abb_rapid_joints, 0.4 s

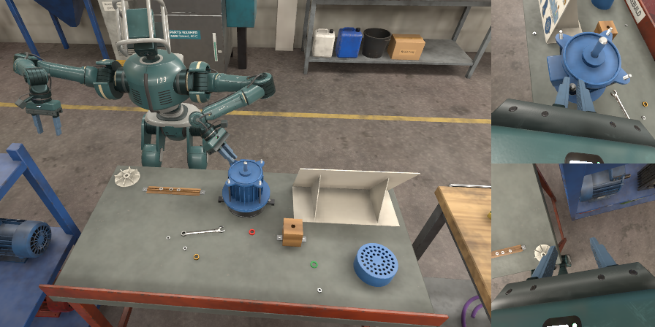R joints 143 64 -117 114 -75 93 46, 415 -312 1088, 27 -6 -96, -1 -100 6, 62. L joints 122 64 -125 132 63 -107 -52, 387 388 961, 24 66 -71, 93 -37 -2, 15. Torso joints 330. Base. Camera 1319 532 1839, -72 -7 -69, -8 100 -1
T_ROB_R: MoveAbsJ [143.3,64.4,-117.2,114.1,-75.5,93.1,45.5], vmax, fine, tool0;
T_ROB_R: g_MoveTo 62.4;
T_ROB_L: MoveAbsJ [122.4,64.4,-125.3,131.5,63.4,-107.1,-51.6], vmax, fine, tool0;
T_ROB_L: g_MoveTo 14.5;
Set_torso [329.8];
Set_base [0.0,0.0,0.0];

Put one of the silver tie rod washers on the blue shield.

T_ROB_L: MoveAbsJ [122.5,64.4,-125.2,131.5,63.6,-107.2,-51.7], vmax, fine, tool0;
T_ROB_L: g_MoveTo 29.5;
Set_base [0.0,0.1,0.0];
